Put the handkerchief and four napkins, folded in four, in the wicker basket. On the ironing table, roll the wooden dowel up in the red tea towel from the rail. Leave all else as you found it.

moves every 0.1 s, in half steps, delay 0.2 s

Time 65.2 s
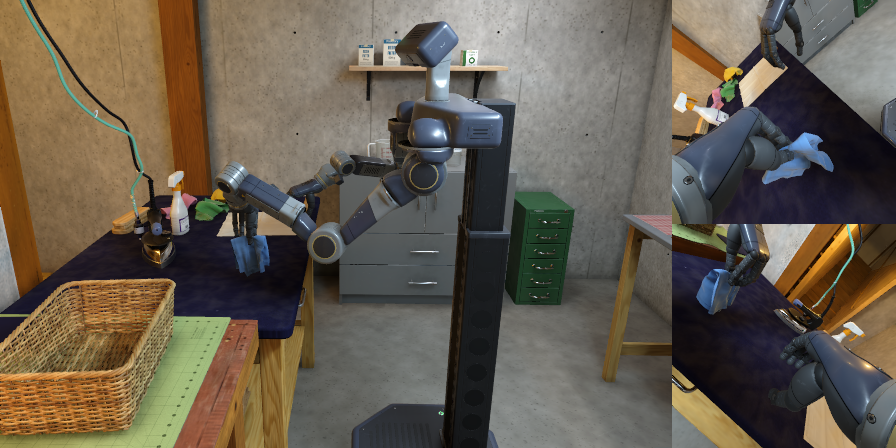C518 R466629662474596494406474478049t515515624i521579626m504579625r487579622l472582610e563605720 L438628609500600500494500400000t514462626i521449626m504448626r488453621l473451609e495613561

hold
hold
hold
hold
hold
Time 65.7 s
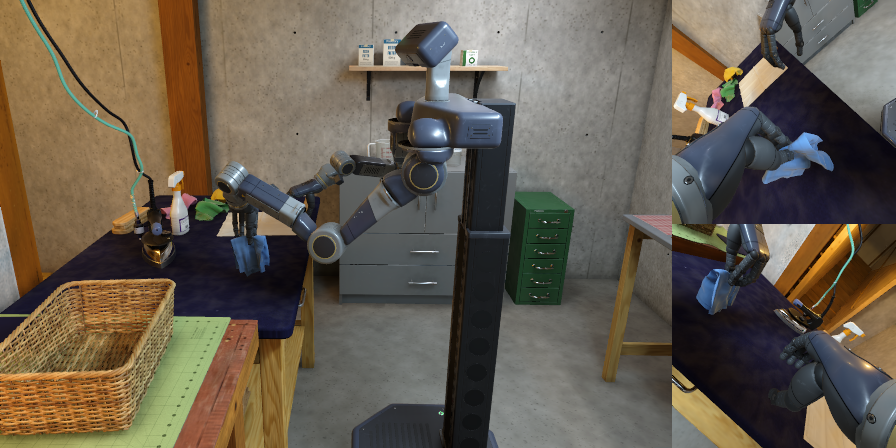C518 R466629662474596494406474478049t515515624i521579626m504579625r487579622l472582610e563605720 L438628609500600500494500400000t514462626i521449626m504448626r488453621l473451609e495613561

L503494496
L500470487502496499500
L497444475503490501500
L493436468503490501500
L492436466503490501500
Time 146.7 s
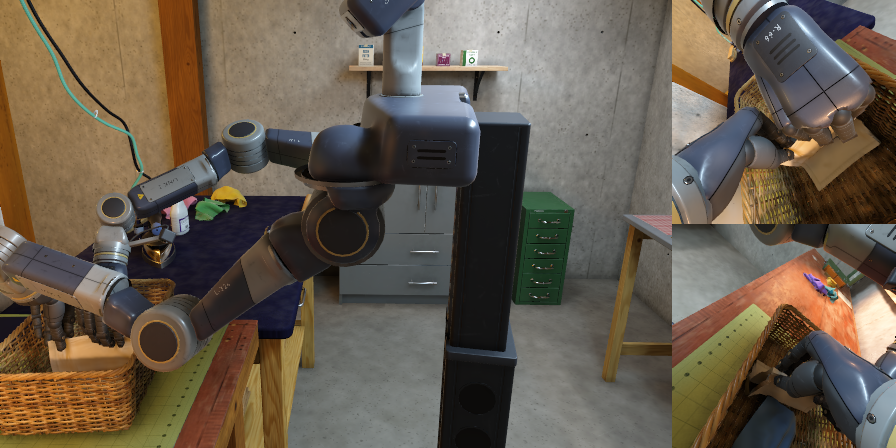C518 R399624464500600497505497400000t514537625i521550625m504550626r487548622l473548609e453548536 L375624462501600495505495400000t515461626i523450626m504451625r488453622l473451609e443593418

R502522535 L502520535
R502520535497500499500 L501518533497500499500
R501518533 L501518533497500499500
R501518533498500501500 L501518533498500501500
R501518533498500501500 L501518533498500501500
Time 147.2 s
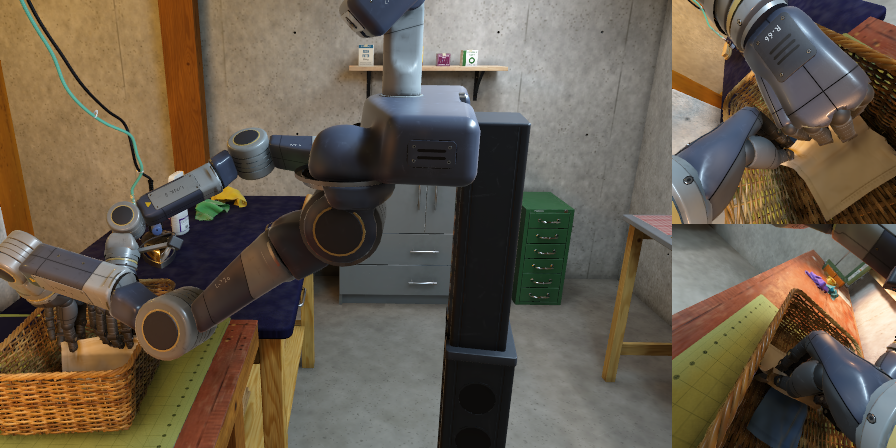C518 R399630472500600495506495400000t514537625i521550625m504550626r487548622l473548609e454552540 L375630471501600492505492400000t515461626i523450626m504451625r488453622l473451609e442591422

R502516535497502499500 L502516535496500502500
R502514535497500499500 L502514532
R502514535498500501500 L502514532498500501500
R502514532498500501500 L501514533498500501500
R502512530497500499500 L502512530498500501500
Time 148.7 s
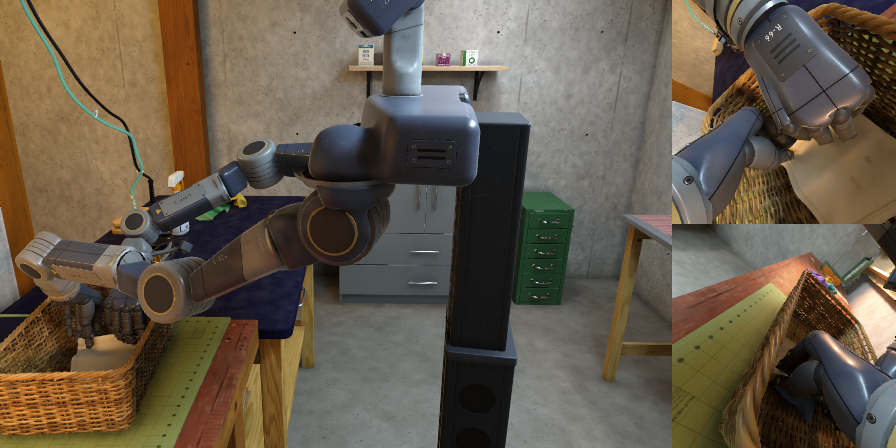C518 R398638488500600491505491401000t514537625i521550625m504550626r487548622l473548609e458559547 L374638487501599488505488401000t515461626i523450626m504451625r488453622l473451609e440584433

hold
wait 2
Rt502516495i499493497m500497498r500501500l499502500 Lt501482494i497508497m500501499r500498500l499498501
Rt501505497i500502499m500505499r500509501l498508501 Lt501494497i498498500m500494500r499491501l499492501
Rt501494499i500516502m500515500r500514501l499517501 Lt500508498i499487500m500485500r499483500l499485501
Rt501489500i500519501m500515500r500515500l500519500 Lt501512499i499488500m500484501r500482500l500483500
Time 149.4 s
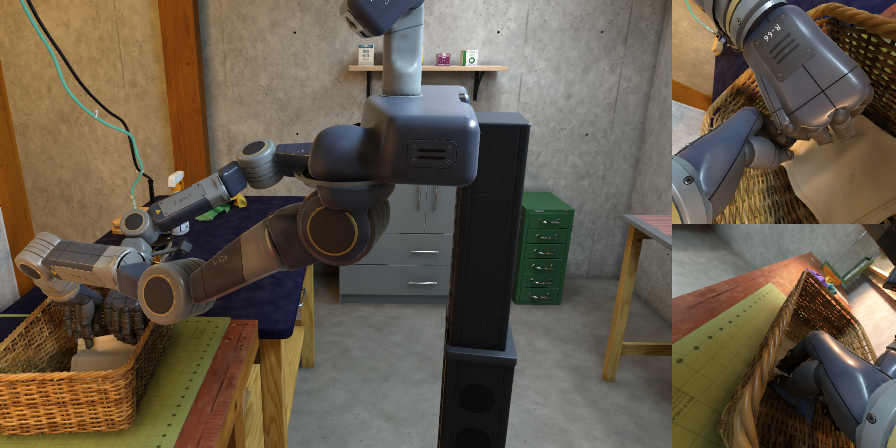C518 R398638488500600491505491401000t514537625i521550625m504550626r487548622l472549609e458559547 L374638487501599488505488401000t515461626i522449626m504450625r488452622l472450609e440584433

Rt500487501i500515500m500513500r501509499 Lt501515499i499482498m500487500l500490500
Rt500493501i500505499r501508499l501507499 L504498498t500508500i500490499m500494500r501494500l501492499
Li500495500
hold
Li500501500l500499500
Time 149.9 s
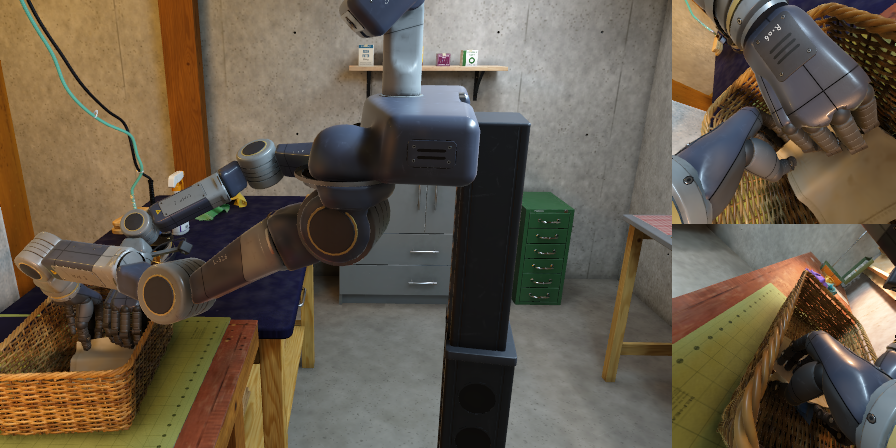C518 R398638488500600491505491401027t515526625i521568626m504567625r488566622l472570609e458559547 L374638487501599488505488401027t515474624i521432625m504432625r488433622l472432609e440584433

Li500501500
R504498503 L504498500r500499500
R504496507503500501500 L504496504504500500500
R502494513506500499500i500501500e494490492 L504494512506500499500i500499500l500499500
R502494517506500499500e495488494 L503492516507500501500
R501492515505500502500t500499500r500501500l500501500 L503490516505500502500t500501500m500499500
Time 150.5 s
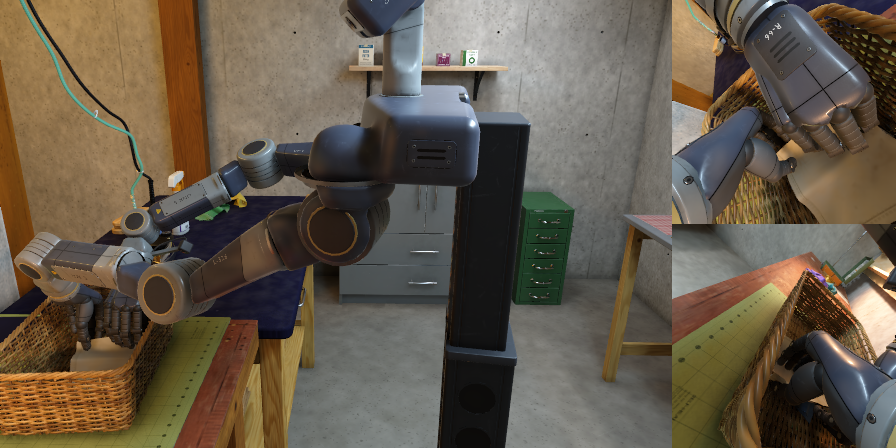C518 R398638489500600492505492400027t515526625i521567626m504568625r488568622l472570609e457558547 L374638488501600490505490401026t515474624i521433625m504432625r488432622l472430609e440584433

R502490513505500502500 L504492512504500500500
R502486508506500499500t500498500i500501500m500502500r500502500l500502500 L504486507506500499500t500502500i500499500m500498500r500498500l500499500
R504482503504500500500 L503482501504500500500
R504476498503500501500t500498500i500502500m500503500r500502500l500502500 L503476496503500501500t500502500i500498500m500498500r500497500l500498500
R503470496503500501500 L504470496503500501500
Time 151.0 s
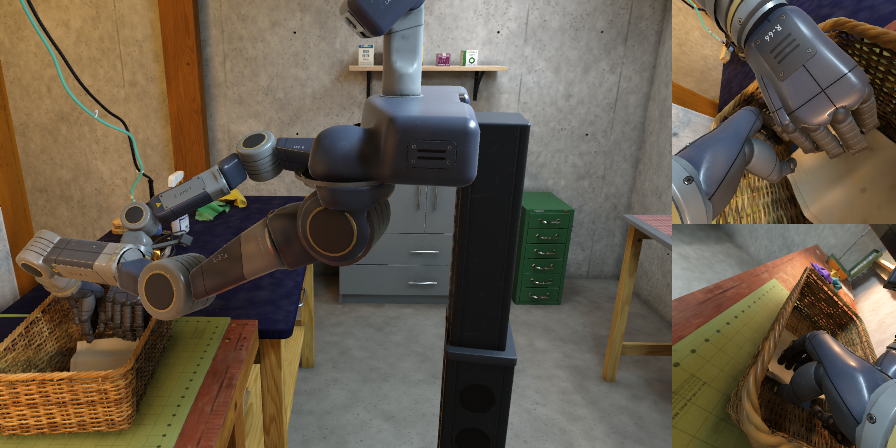C518 R398635493500600498505498400029t515525625i521569626m504569625r488569622l472572609e457553548 L374635492501600495505495400029t515475624i521431625m504431625r488431622l472429609e440583434

R503464496504500500500t500498500i500502500m500502500r500502500l500502500 L504466496504500500500t500502500i500497500m500498500r500498500l500497500
R503462496 L504462496i500498500
R503460496t500498500i500502500m500501500r500502500l500502500 L504458496t500502500i500498500m500498500r500499500
R503458496m500501500 L504458494
R504458494t500498500i500502500m500501500 L504456494t500502500i500499500r500499499l500499500
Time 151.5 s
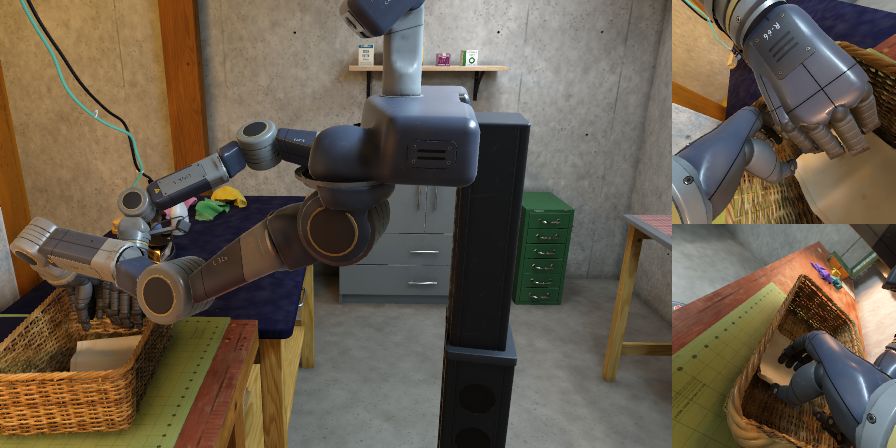C518 R398626492500600500505500400034t515522625i521571626m504572625r488572622l472574609e458547549 L374626491501600498505498400034t515478624i521428625m504428625r488428622l472426609e440583433

R504454489m500501500r500501500l500501500 L505454491
R504450489m500501500r500501500l500501500 L504450489i500499500m500499500r500498500l500498500
R503446487m500501500 L503446487
R502444486t500499500i500501500m500501500r500501500l500501500 L505444487t500501500i500499500m500499500
R504442485m500501500l500501500 L504442485i500499500
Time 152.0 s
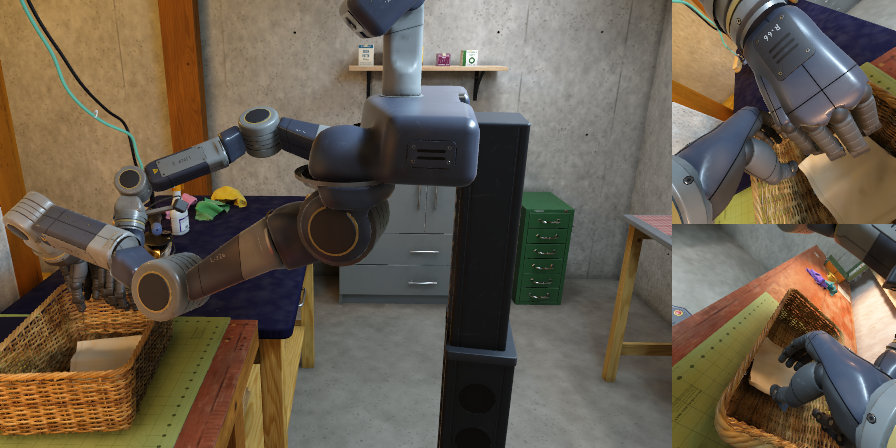C518 R398614490500600500505500400038t515521625i521573626m504573625r488574622l472576609e459539550 L374614489501600498505498400038t515479624i521427625m504427625r488426622l472424609e438581432

R505456488 L503454487
R504478494 L504480494
hold
hold
hold
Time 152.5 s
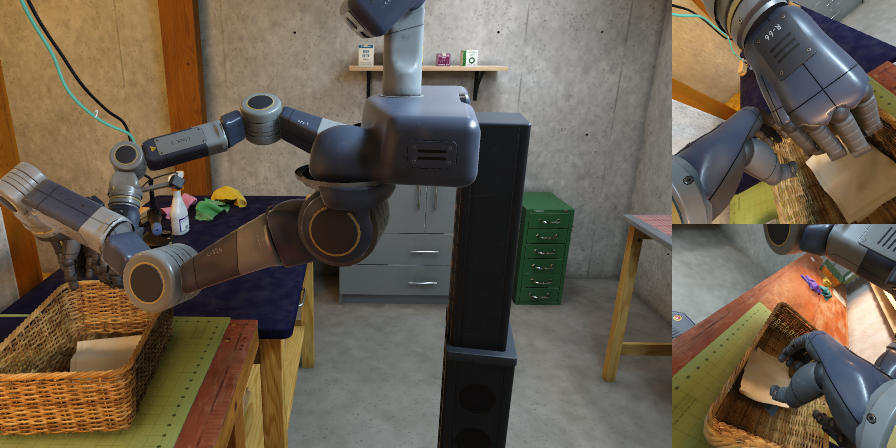C518 R398603488500600500505500400040t515520625i521574626m504574625r488574622l472576609e459534549 L374603486501600498505498400039t514480624i521426625m504426625r488426622l472424609e437578431

L504498500
R505498502501502502500t500498500i500501500m500501500r500501500l500501500 L504496496501498502500t501502500i500499500m500498500r500498500l500499500
R516488514501516502500 L510488479503490501500
R525476528498530501500t500498500i500502500m500502500r500502500l500502500 L516478461503482501500t500502500i500498500m500498500r500498500l500498500e509532469
R530472534496534502500 L521474456503478501500
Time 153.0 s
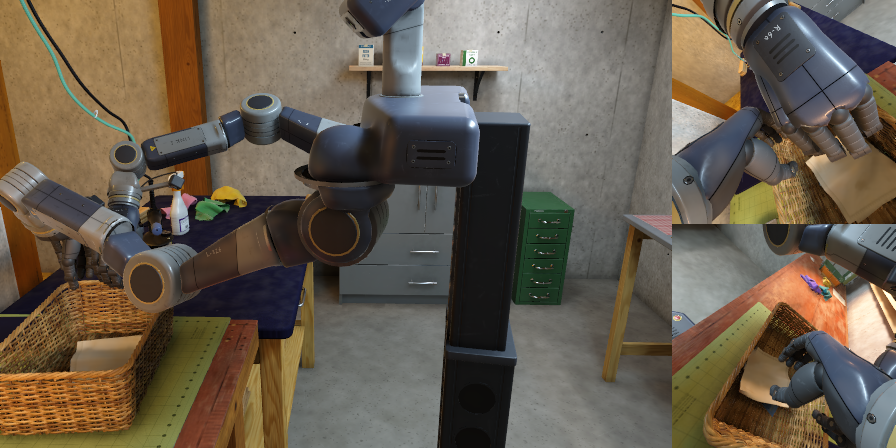C518 R399603488500600501503501400041t515519625i521575626m504575625r488575622l472577609e461532551 L374603486500600499507499400041t515481624i521425625m504425625r488425622l472423609e437580430

R531474531496532502500 L521474461503478501500
R520486519497520499500e525490528 L514486475503486501500
Re504524518
R499500498e496542515 L499500498
R498500501500502500500t500499500i500501500m500501500r500501500l500501500e499542516 L499500498t500502500i500499500m500499500r500499500l500499500
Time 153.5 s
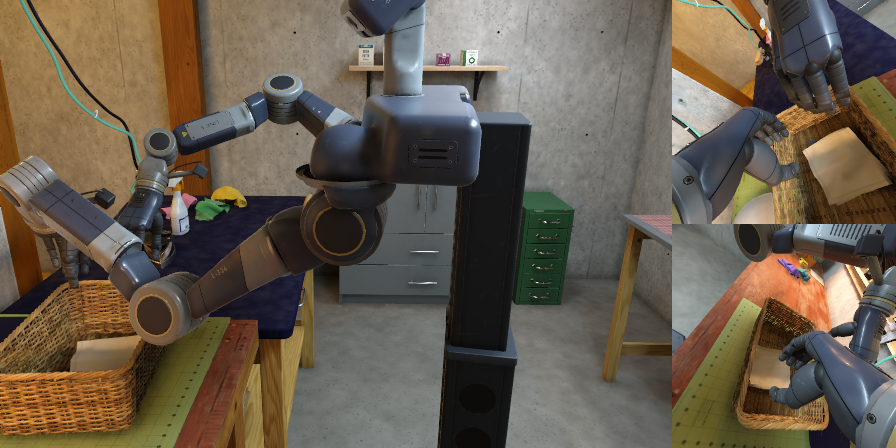C518 R405597495499600498478498402044t515518625i521576626m504576625r488576622l472578609e470526562 L378597477499600501523502403043t515482624i521424625m504424625r488423622l472422609e440587424

R511492513500514500500t500498500e515524526 L511492486500492500500
R525482523498526501500r500501500e536496536 L521482470503484501500t500501500
R525484519499520503500e529496528 L518484473503486501500
Re510520515
R502500499500502500500r500501500l501501500e497534508 L501498497t500501500i500499500m500499500r500498500l500498500
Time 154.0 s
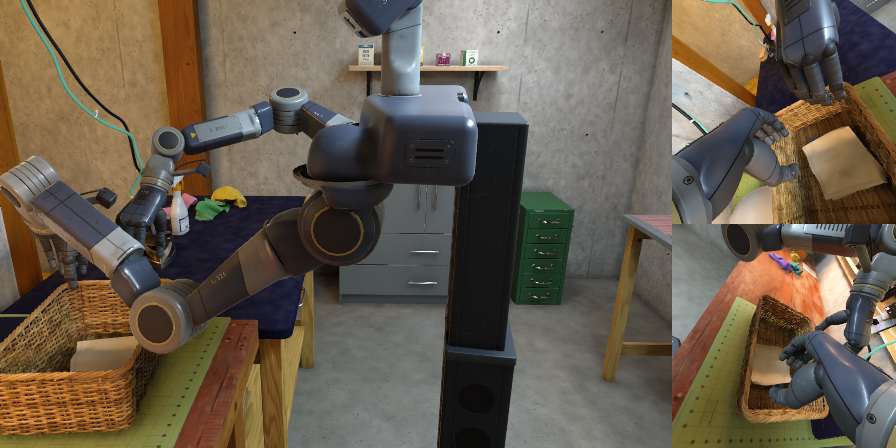C518 R406596498499600498468498405046t514517625i522577626m504577625r488577622l472579609e475530569 L379596474499600502529502404046t515484624i521423625m504423625r488423622l472421609e441590422

R505498511497512499500t501499500i499501500m500501500l501502500e512514514 L504496489500494500500
R519490524497526499500r500501500e537482524 L514490475503484501500r500499500
R524488522498522501500r500501500e532498524 L519488475503486501500
Re512540519 L514492488500494500500
R504498500500502500500e495574512 L505498497
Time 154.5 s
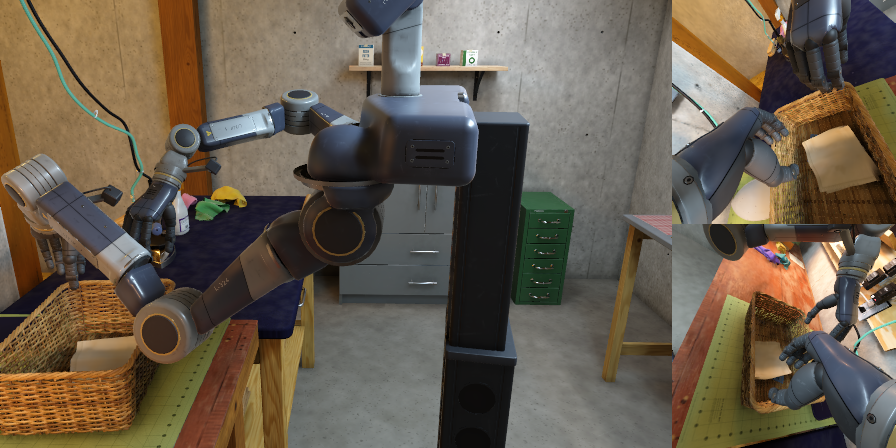C518 R410594503498600497454496411048t515516625i521578626m504578625r488578622l473581609e482532576 L381594469498600504538504408047t515484624i521422625m504422625r487421622l472419609e444594420

Re492580506
R497502499e491578500
Re489582492
Re492582488
Re491578482
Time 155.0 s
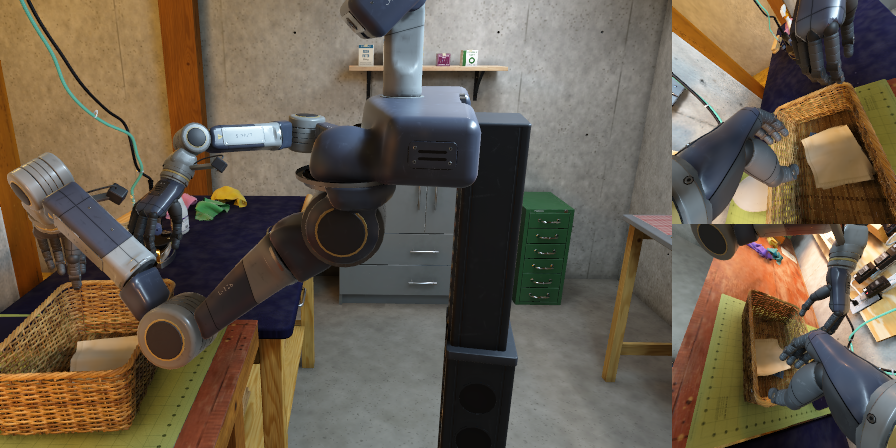C518 R410594503498600496452496412048t515515625i521578626m504578625r488579622l473581609e481553577 L382594469499600503540503408047t515484624i521422625m504422625r487421622l472419609e444594420

R504500500t500499500i500501500m500501500r500501500l500501500e491574478 L504500496t500501500i500499500m500499500r500499500l501499500
R511498513500514500500e510552493 L511496486501492502500
R524496526498528501500e533534513 L521496474503482501500
R532494533497534504500e547524524 L527494469504474503500i500499500
R534496532498534505500e548524521 L531496469504472503500
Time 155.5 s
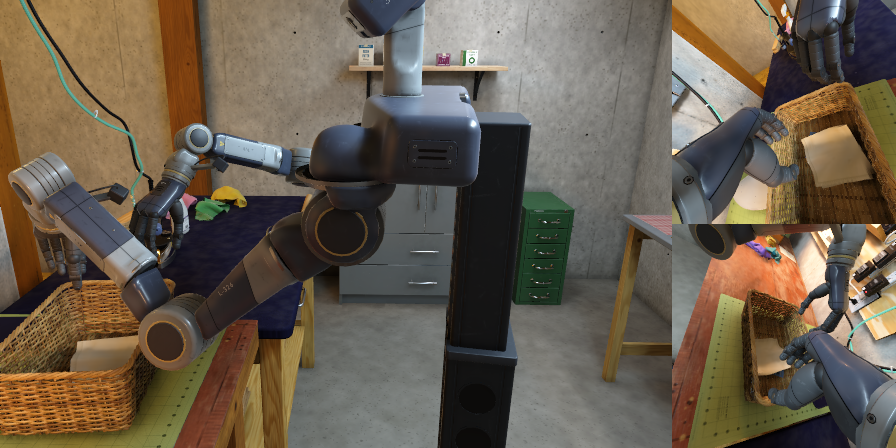C518 R412594505497600496445495416049t515515625i521579626m504579625r488579622l473582609e484570576 L384594466498600503544504410049t515485624i521421625m504421625r487421622l473418609e446596418

R531498527500532504500e529580481 L531498473504474503500
R523498524499530503500e511638432 L526500476502476504500
R522502527497530504500e502640401 L525500474502476504500
R527504531499534503500e505614397 L529500472504474503500
R530504534499536503500e508586403 L536500473504472503500
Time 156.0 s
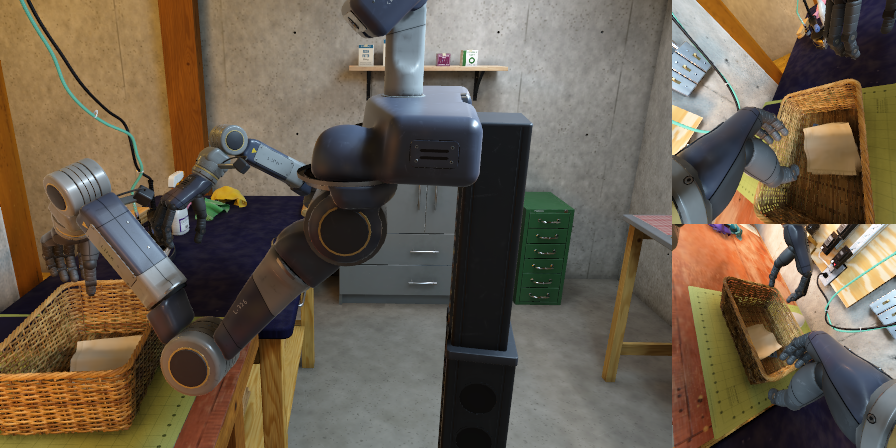C518 R419593514491600495422490438049t515515625i521579626m504579625r488580622l473582609e493595566 L391593459493600506565509424049t515485624i521421625m504421625r487420622l473418609e453605416

R532504533499534503500e510564412 L539498474501472502500
R534506532499534503500e511550423 L539498476501472502500
R531508531499534503500e514540433 L539500479502472504500
R529510532501534502500e516532438 L539502481502472504500
R529512532501534502500e520528441 L539500481504472503500
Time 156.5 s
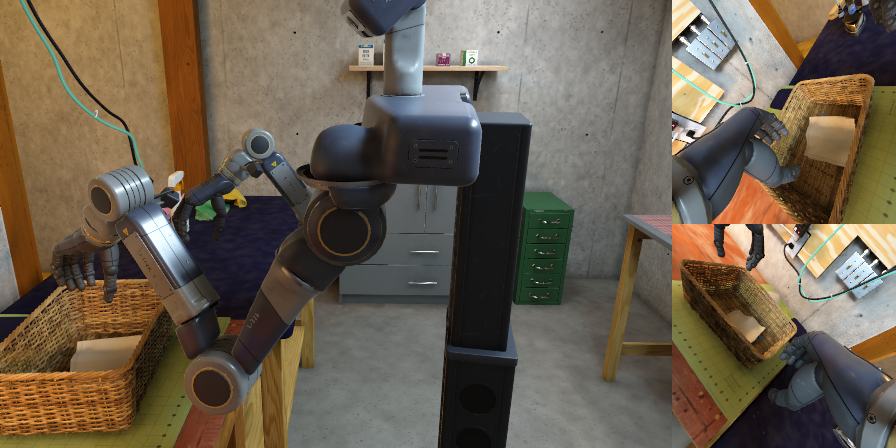C518 R426594523487599496407486465050t515515625i521579626m504579625r488580622l473582609e496611546 L399593453489599506581512442049t515485624i521421625m504421625r487420622l473418609e460610415

R529512532500534504500e524526444 L542498481504472503500
R529514532498534505500e527524446 L545498482502472504500
R524512526499526503500e523516460 L536500487501478502500
R512506512 L517500494500490500500
hold
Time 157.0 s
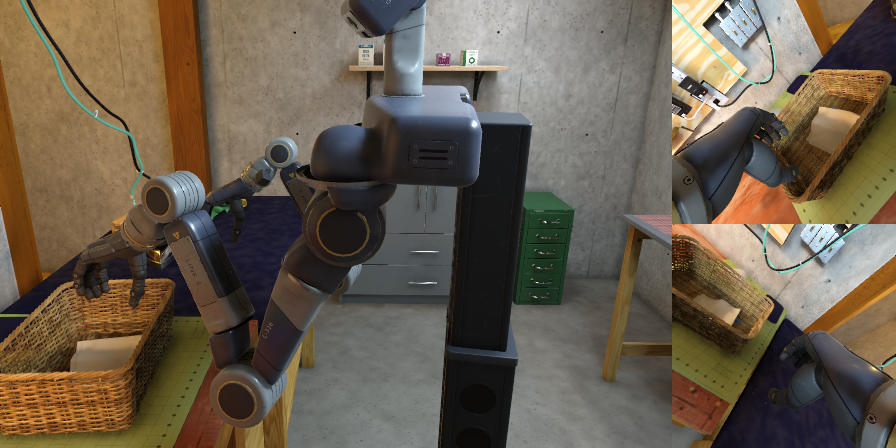C518 R435598533482598500402482501050t515515625i521579626m504579625r488580622l473582609e503620528 L411593447484598505594517469049t515485624i521421625m504421625r487420622l473418609e470616416

hold
hold
hold
hold
R504498498
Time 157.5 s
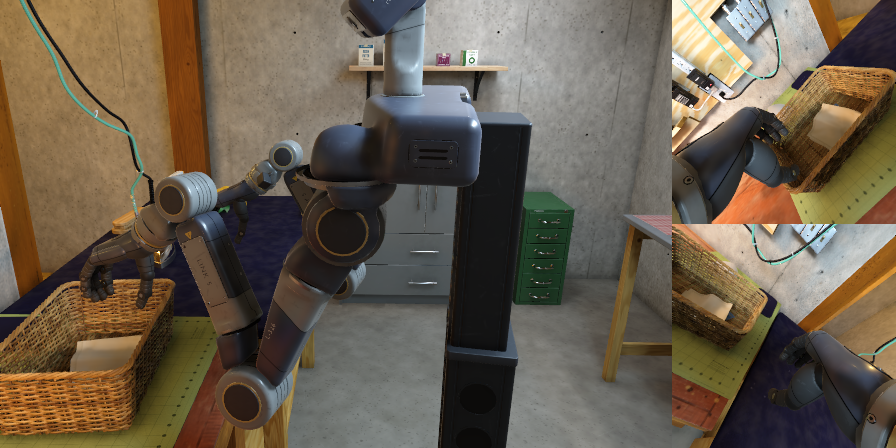C518 R435599534483598501402483503050t515515625i521579626m504579625r488580622l473582609e504620528 L412593447484599505594517471049t515485624i521421625m504421625r487420622l473418609e470616416

hold
hold
R502498499
B499498500
B496494501
B493490502
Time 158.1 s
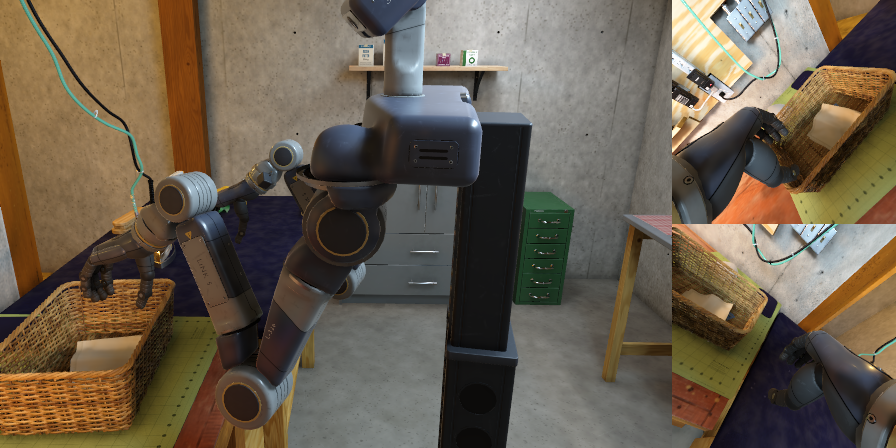C518 R435598534483598501402483503050t515515625i521579626m504579625r488580622l473582609e504620528 L412593447484599505594517471049t515485624i521421625m504421625r487420622l473418609e470616416

B491486502
B489481502
R504500503 B486477502
B484474503
B482470504
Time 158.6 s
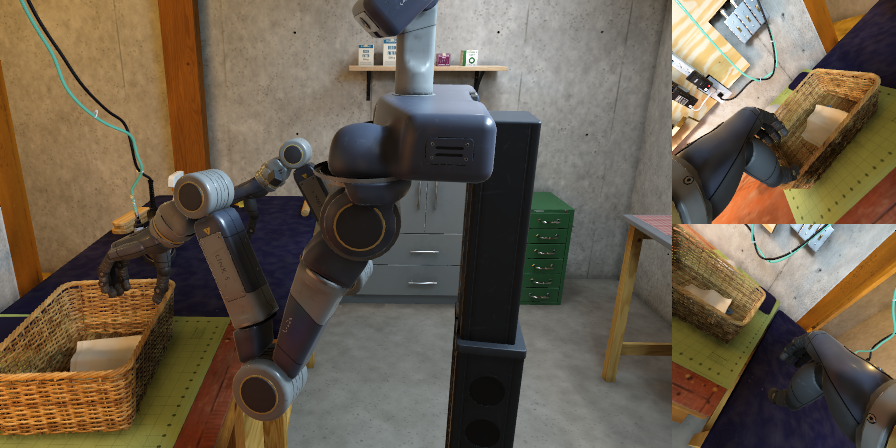C518 R442598541483598501402483502050t515515625i521579626m504579625r488580622l473582609e511620535 L420593453484599505595517472049t515485624i521421625m504421625r487420622l473418609e478616423

B480466504
L504498503 B477463504
B475460504
B473457505
B472454506
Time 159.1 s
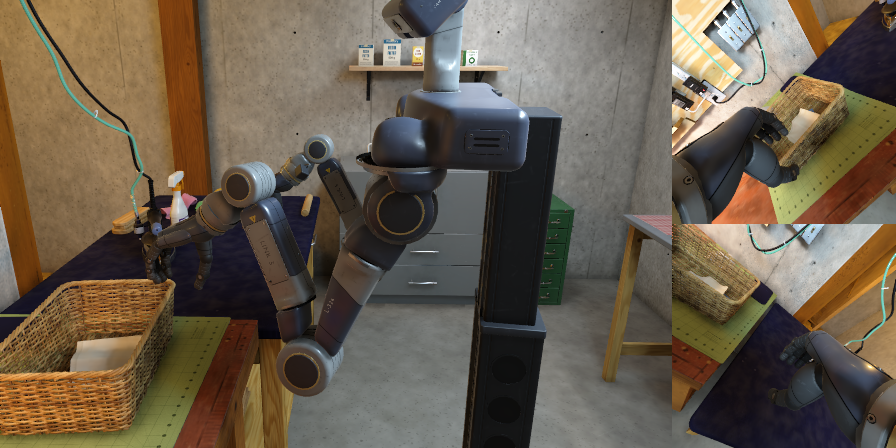C518 R456598556483598500402483500050t515515625i521579626m504579625r488580622l473582609e525620552 L435593468484599504595517474049t515485624i521421625m504421625r487420622l473418609e494616439

B470451506
B469449506
B467447506
B466444507
B465442507
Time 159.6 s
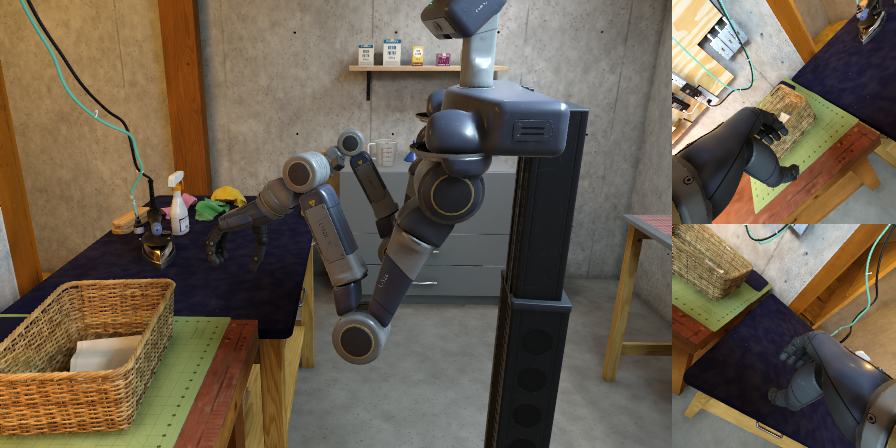C518 R476598578483598500402483498050t515515625i521579626m504579625r488580622l473582609e545620575 L457593490484599504596517476049t515485624i521421625m504421625r487420622l473418609e517616462

B464441507
B463441507
B463439507
B463438507
B462438507
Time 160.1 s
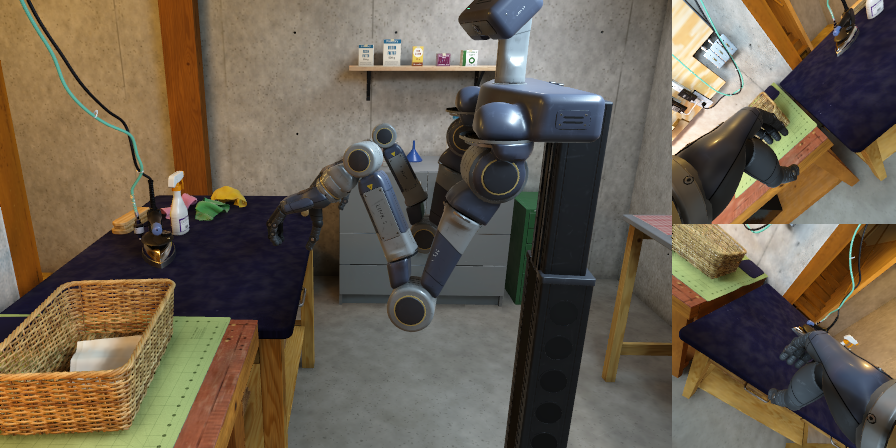C518 R500598605483598499402483495050t515515625i521579626m504579625r488580622l473582609e568620604 L483593517484599504596517478049t515485624i521421625m504421625r487420622l473418609e543616490

B462439507
B462438508
B463439508
B463440507
B464441507
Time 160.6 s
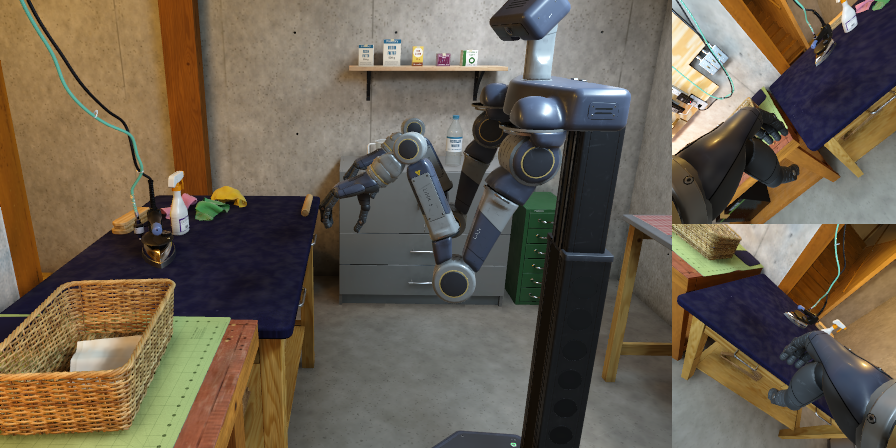C518 R523598634483598499402483492050t515515625i521579626m504579625r488580622l473582609e592620635 L509593545483599503597517481049t515485624i521421625m504421625r487420622l473418609e570616521

B464441507
B465443507
B467445506
B468447506
B469450506
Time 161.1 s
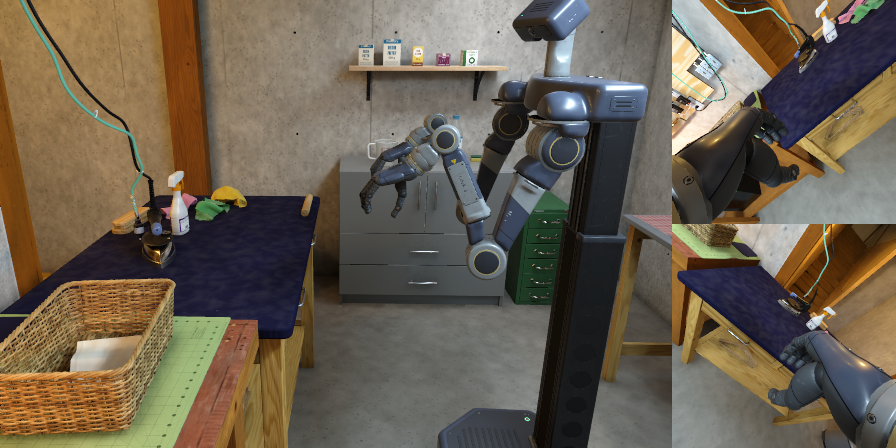C518 R544598662483598498402483490050t515515625i521579626m504579625r488580622l473582609e613620665 L533593573483599502597517484049t515485624i521421625m504421625r487420622l473418609e594616550

B471453506
B472455505
B474458505
B476461505
B478464504
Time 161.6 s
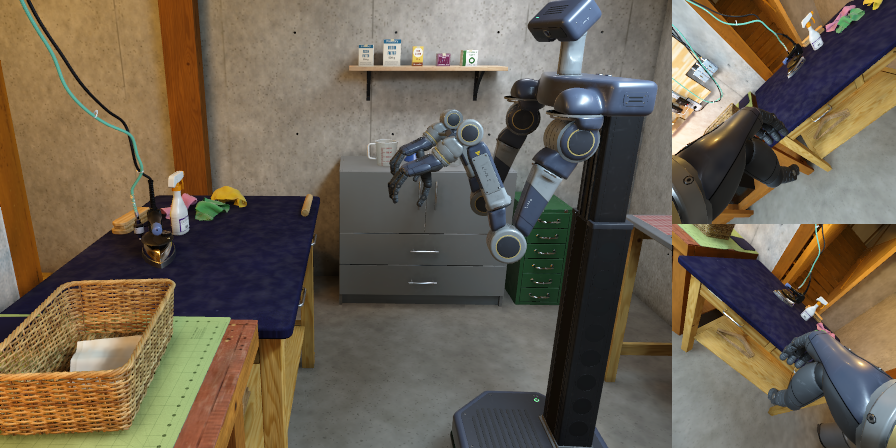C518 R561598685483598498402483488050t515515625i521579626m504579625r488580622l473582609e629620689 L551593595483599502598517486049t515485624i521421625m504421625r487420622l473418609e613616573

B480468503
B483472503
B485475503
B487479503
B490483502
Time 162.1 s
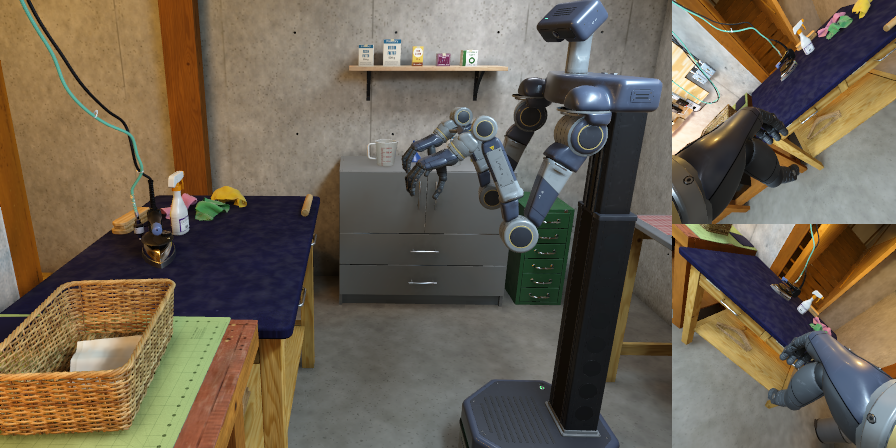C518 R572598700483598498402483486050t515515625i521579626m504579625r488580622l473582609e640620705 L563593611483599502598517487049t515485624i521421625m504421625r487420622l473418609e625616590

B492488502
B495492501
B497496500
hold
hold
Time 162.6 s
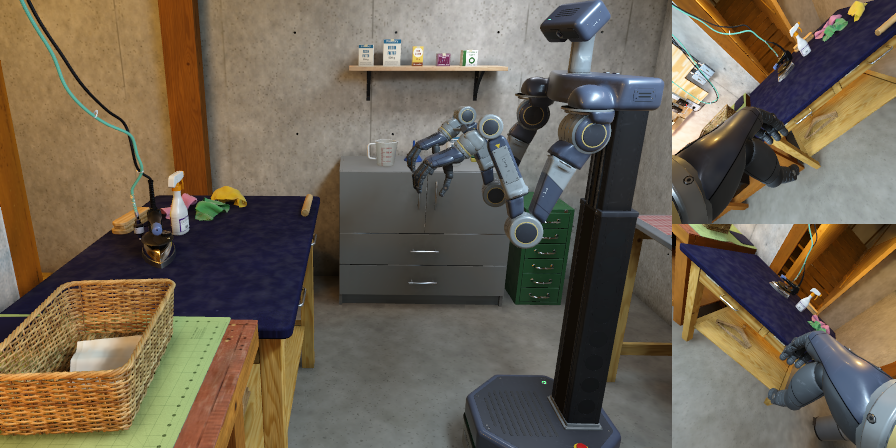C518 R576598706483598498403483486050t515515625i521579626m504579625r488580622l473582609e644620711 L568593616483599502598517488049t515485624i521421625m504421625r487420622l473418609e630616595

hold
hold
hold
hold
R502498499
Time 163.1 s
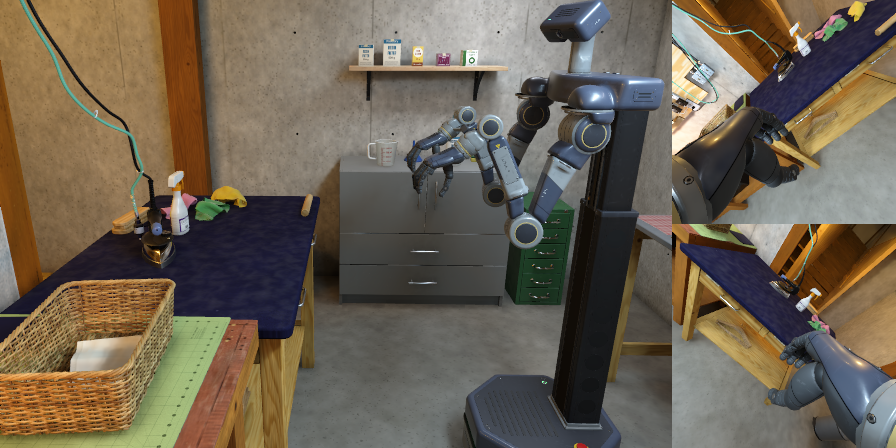C518 R575598706483598498403483486050t515515625i521579626m504579625r488580622l473582609e644620711 L567593616483599502598517488049t515485624i521421625m504421625r487420622l473418609e630616595

R500498496499496503500
R496496491501490506500
R494496487501488511500
R492494484500484513500
R490490480501480515500
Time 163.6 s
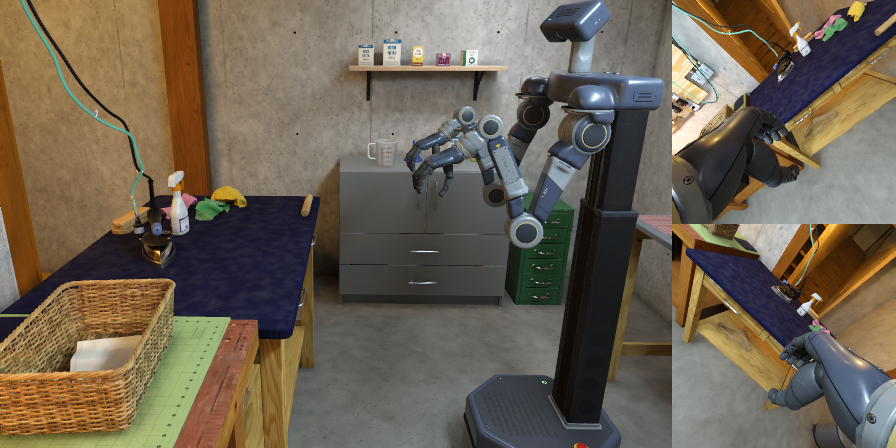C518 R574598704478598497404478480050t515515625i521579626m504579625r488580622l473582609e645621711 L567593616483599502598517488049t515485624i521421625m504421625r487420622l473418609e630616595

R488486475499476521500e518504505
R488482470499474525500e524506504
R489478470496474529500e526506498
R490472467494476534500e529508495
R490464467492476538500e530508494
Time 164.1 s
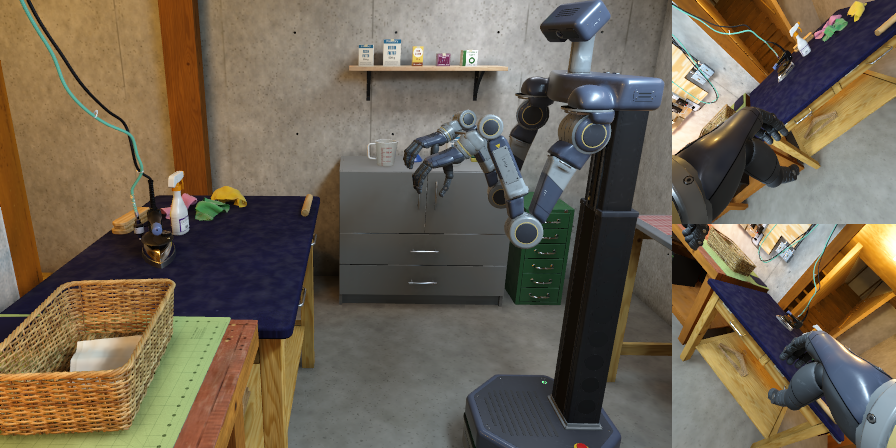C518 R570593696460591489418459460050t515515625i521579626m504579625r488580622l473582609e650622711 L567593616483599502598517488049t515485624i521421625m504421625r487420622l473418609e630616595

R491454469489478541500e532506493
R492446475486484545500e536504491
R497440484484490548500e539506488
R498432496480496550500e539506485
R500426513474504551500e539504481
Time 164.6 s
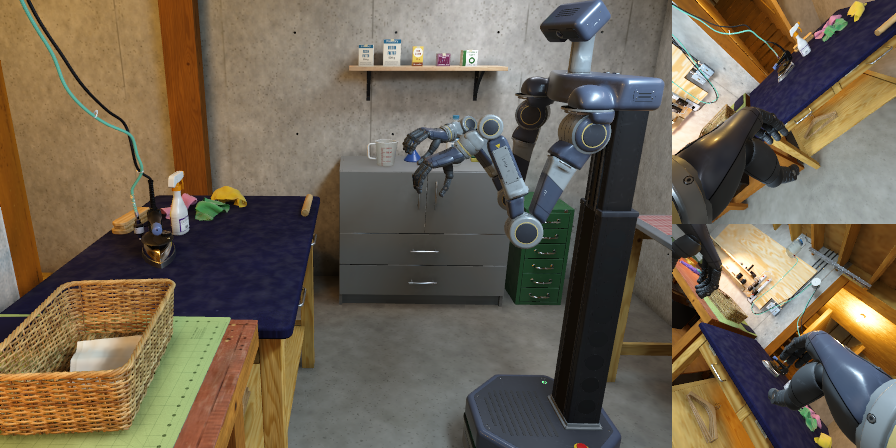C518 R566581689434570473446430453050t515515625i521579626m504579625r488580622l473582609e658623709 L567593616483599502598517488049t515485624i521421625m504421625r487420622l473418609e630616595

R502426532471514550500e540502478
R505430555468524547500
R508436579462532541500
R509450596460540533500
R511468604459544525500
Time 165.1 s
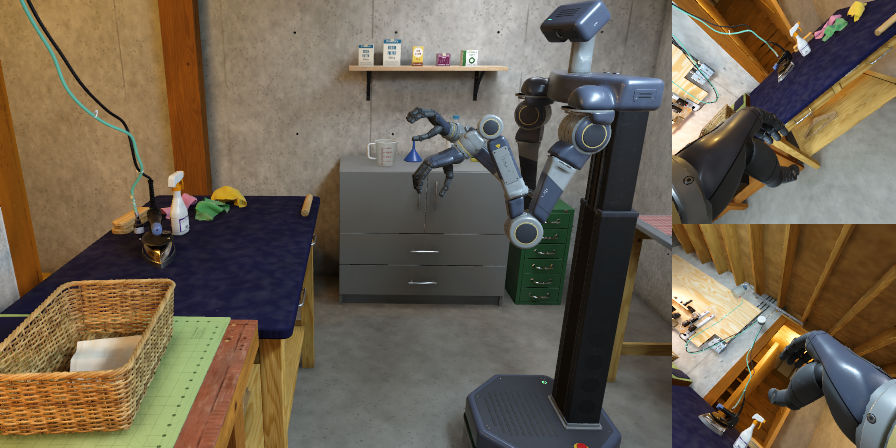C518 R565558700406520473484403484050t515515625i521579626m504579625r488580622l473582609e671624702 L567593616483599502598517488049t515485624i521421625m504421625r487420622l473418609e630616595

R510486598457542517500
R504502576457536508500
R494510547460524500500e506498490
R487514520464514495500e495500498
R484512499469506491500e489502510
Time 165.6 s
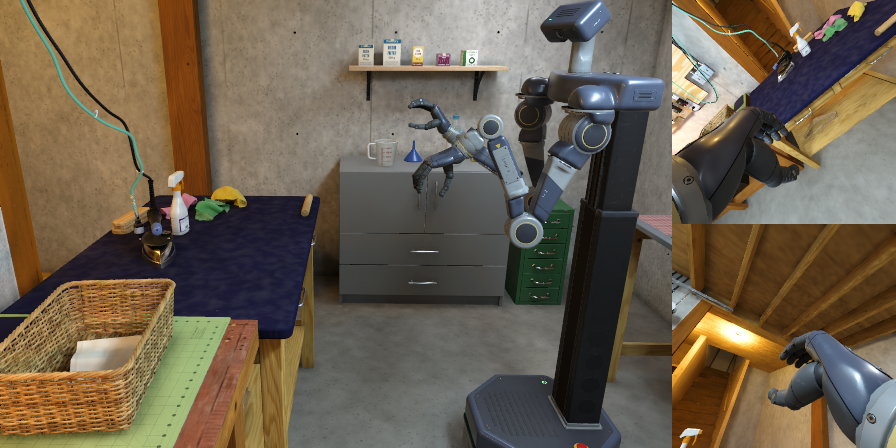C518 R566554724400504504497404527050t515515625i521579626m504579625r488580622l473582609e677624698 L567593616483599502598517488049t515485624i521421625m504421625r487420622l473418609e630616595

R479510479472496485500e484502521
R474514461476488478500
R475512450483482475500
R475510445491478473500e459502547
R475512445500476473500e453498563
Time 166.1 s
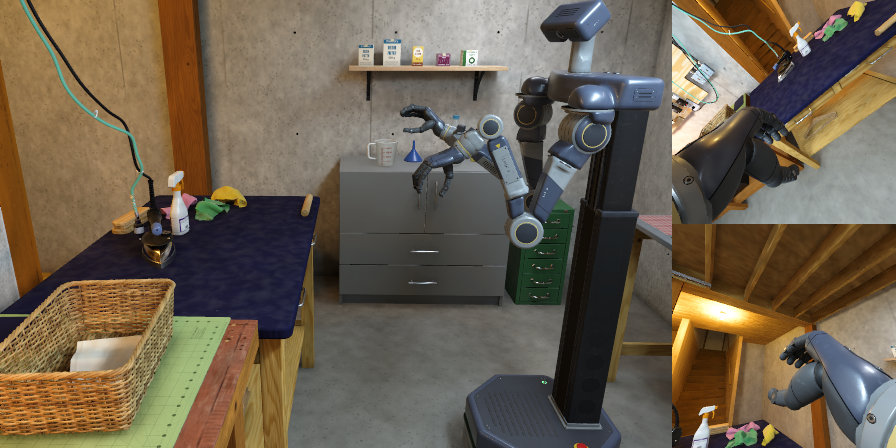C518 R559559717402521496480415549050t515515625i521579626m504579625r488580622l473582609e672624703 L567593616483599502598517488049t515485624i521421625m504421625r487420622l473418609e630616595

R476516456506476472500e452492575
R480520463513476471500e453486581
R487528473516478470500e460480582
R494538478520480468500e471474581
R500548482522482467500e480470577
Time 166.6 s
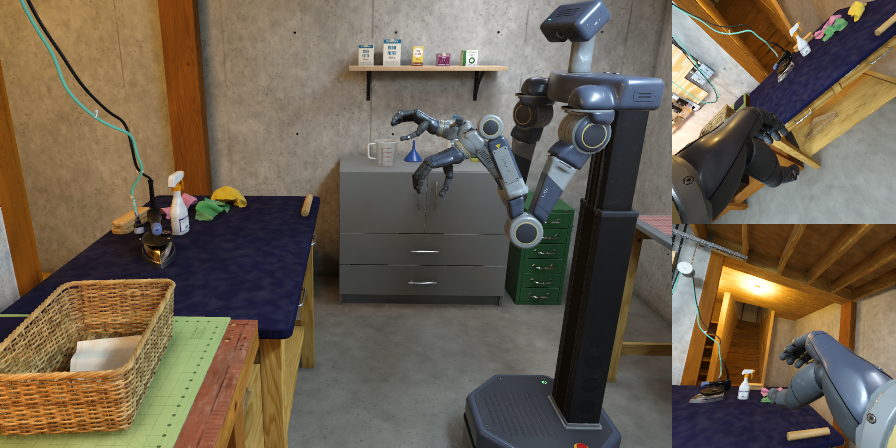C518 R553565705415548479448422534050t515515625i521579626m504579625r488580622l473582609e660621723 L567593616483599502598517488049t515485624i521421625m504421625r487420622l473418609e630616595

R507556488523484466500e485468574
R514560493523484466500e491466571
R520562499523484466500e497464566
R525560506523486466500e500462558
R529558510522488467500e501462553
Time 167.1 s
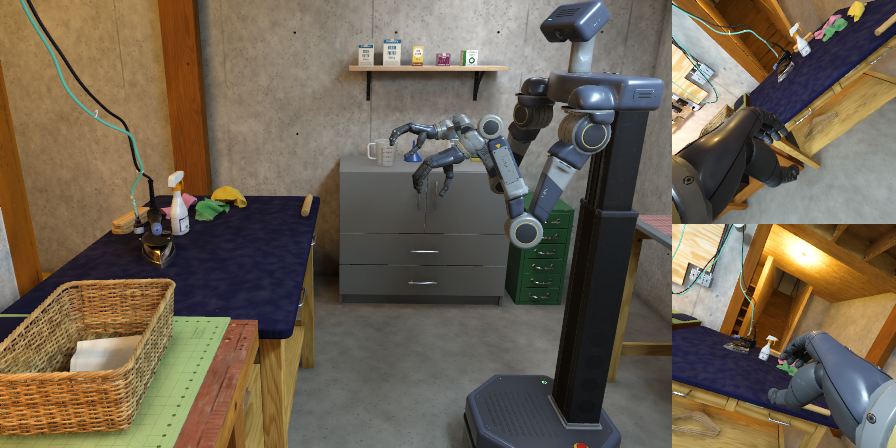C518 R556583702439577481421439508050t515515625i521579626m504579625r488580622l473582609e657613743 L567593616483599502598517488049t515485624i521421625m504421625r487420622l473418609e630616595

R531554514519490471500e505466547
R532548515517492471500e506468539
R531540514514494475500e503470534
R527534514512494479500e504476527
R524528513510496484500e503482521
